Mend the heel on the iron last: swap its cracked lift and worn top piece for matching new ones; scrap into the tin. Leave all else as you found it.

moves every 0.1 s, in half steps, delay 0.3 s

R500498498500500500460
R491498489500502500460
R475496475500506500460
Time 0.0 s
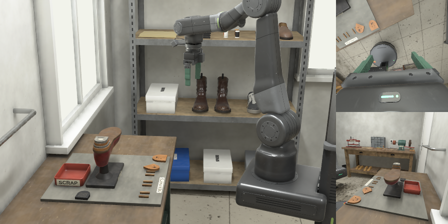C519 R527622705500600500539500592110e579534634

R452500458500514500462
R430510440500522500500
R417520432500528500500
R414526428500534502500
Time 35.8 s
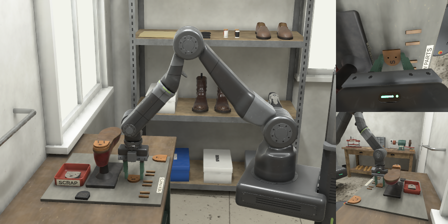C519 R468700640500600500600500491048e518565621

R502452500
R502422500
R502402500
R500392500
R496390501
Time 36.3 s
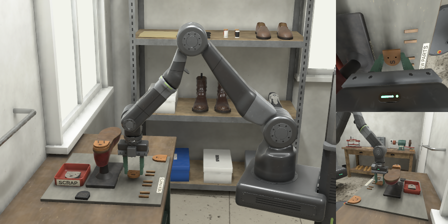C519 R468690640500600500600500491048e524560621

R486392498
R475398495
R455416492
R436438488
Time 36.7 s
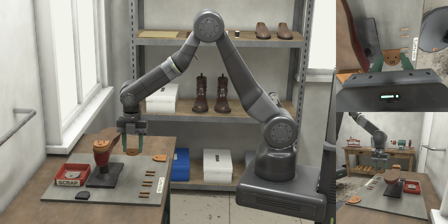C519 R467666639500600500600500491048e537549620

R419466484
R409488481500498500500
R421502484
R442510489
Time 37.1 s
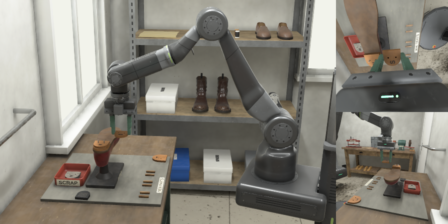C519 R453652637500600500600500491048e533552619

R471512494
R494514499
R502508500
hold
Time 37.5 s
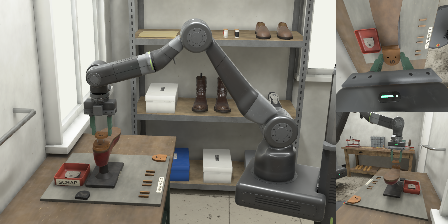C519 R439654634500600500600500491048e523560618

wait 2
R502500502
R502506502
R504508501
R504508499
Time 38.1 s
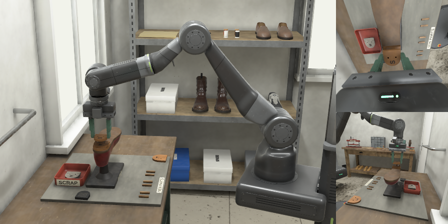C519 R439655634500600500600500491048e523560618

R502508500
R502510502
R502510502
R502510500
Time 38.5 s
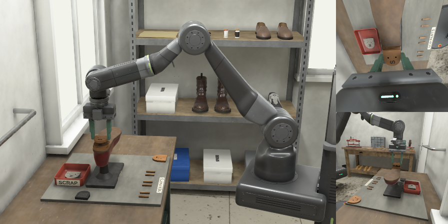C519 R439658634500600500600500491048e522561618

R502506500
hold
hold
R502500502498500500510
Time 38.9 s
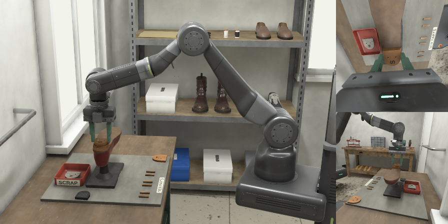C519 R439660634500600500600500491048e522562618

hold
hold
hold
hold
hold
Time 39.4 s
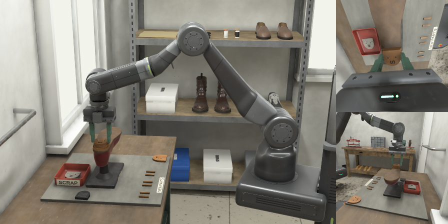C519 R439660634500600499600500491048e522562618

hold
hold
R504490499
R504474499
R499460492500500500504
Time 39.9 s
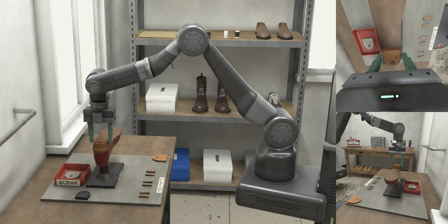C519 R439660634500600499600500491058e521562618

R491454477
R478468450500502500500
R464494420
R460524408500502500500
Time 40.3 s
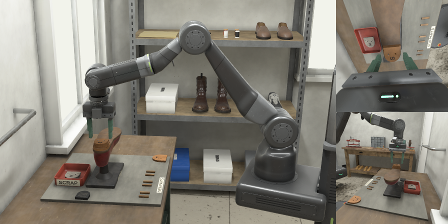C519 R438652630500600499600500491062e523560617

R463550416500504500500
R471572433500504502500
R480594452500504502500
R490608471
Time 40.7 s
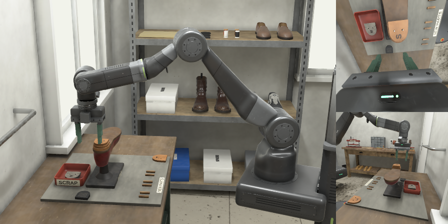C519 R430657613501600500599499489062e517567608

R496614486500502500500
R499602496
R502580500498502502500
R504550501
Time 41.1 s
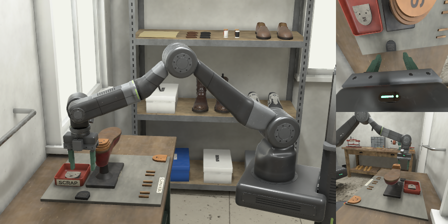C519 R426681606501600500599499487062e508579603

R502520502
R502500500500500500500
R502496500
hold
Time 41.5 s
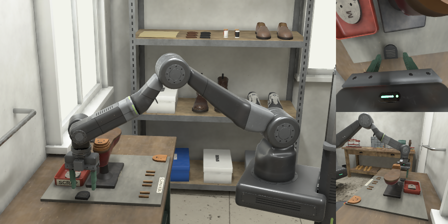C519 R426693606500600500599500486062e505585602

R500504502
R498516500
R498524500500502500500
R498522500
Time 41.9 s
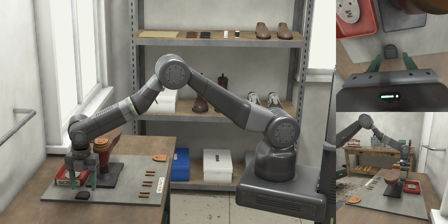C519 R426694605500600500599500486062e505585602

R500516500
R502512500
R502508500
hold
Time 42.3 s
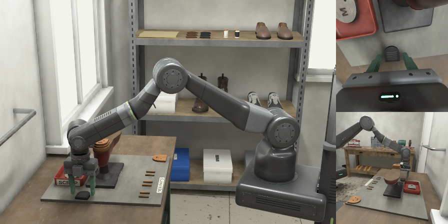C519 R425699605500600500599500485062e503589602

R502498502
R502496502500500502471
hold
R502498500500500500500
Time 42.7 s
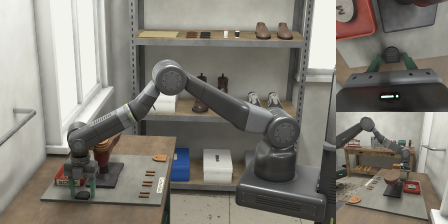C519 R425700605500600500599500485062e502590602

hold
hold
hold
hold
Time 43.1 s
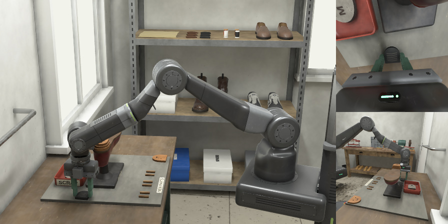C519 R425700605500600500599500485042e502589602

hold
R502476502500484500500
R502452502500464500500
R502428502500440500500
R502416502500420500500
R502416500500410500500
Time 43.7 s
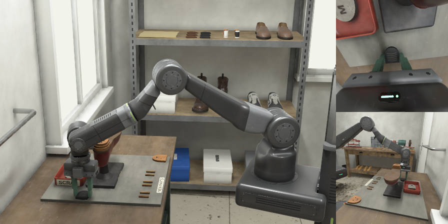C519 R425695605500600500600500498042e504587602

R502424500500408500500
R502430502500406500500
R502432504500406500500
R504436503500408500500
